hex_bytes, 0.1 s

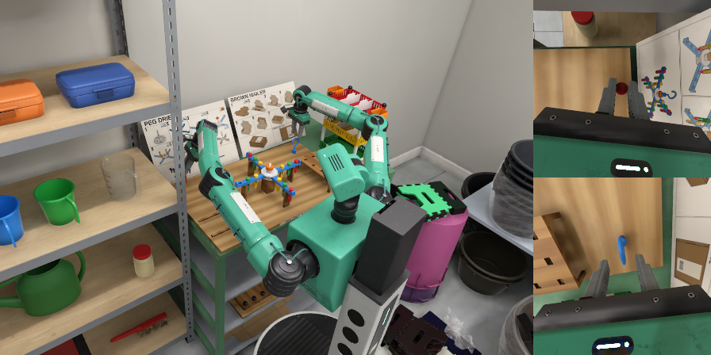R 223 1033 1770, -1 100 0, -59 -1 81, 38. L -280 1069 1462, -46 87 -21, -43 -1 90, 17. Base. Camera 1166, 4 60 80, 100 -7 0

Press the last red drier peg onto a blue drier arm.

800800800800800800A708307E079C800800800FF3800800800
